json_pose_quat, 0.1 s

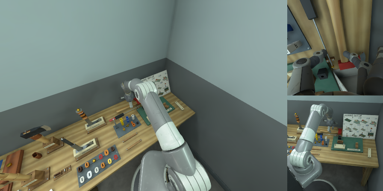R 658 374 74, 4 -3 -100, 93 36 3, 50, tips 0 -38 176, 30 124 157, 0 36 178, -30 125 157. Base. Camera 19 165 917, 68 7 -73, 10 -99 0
{"arm": {"position": [0.658, 0.374, 0.074], "rotation": [0.025, 0.567, 0.823, -0.001], "gripper": 0.050, "thumb": [0.000, -0.038, 0.176], "index": [0.030, 0.124, 0.157], "middle": [0.000, 0.036, 0.178], "ring": [-0.030, 0.125, 0.157]}, "base": [0.000, 0.000, 0.000]}

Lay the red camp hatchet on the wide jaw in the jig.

{"arm": {"position": [0.654, 0.378, 0.074], "rotation": [0.030, 0.679, 0.734, -0.006], "gripper": 0.051, "ring": [-0.030, 0.124, 0.157]}}
